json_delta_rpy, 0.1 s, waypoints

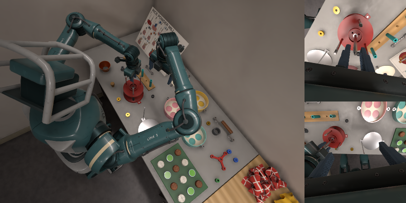R 452 -116 381, 0 0 -100, 0 -100 0, 110. L 422 46 204, 0 -1 -100, 97 26 0, 23. Base. Camera 54 -354 1020, 37 23 -90, 68 -73 9

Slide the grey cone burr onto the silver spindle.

{"right": {"position": {"x": -0.3, "y": 0.4, "z": -0.3}}, "left": {"position": {"x": 1.0, "y": 1.0, "z": 42.2}, "rotation": {"roll": 0.2, "pitch": -0.4, "yaw": 0.0}}, "base": {"forward": 0.1, "left": -0.1, "turn_left": 0.0}}
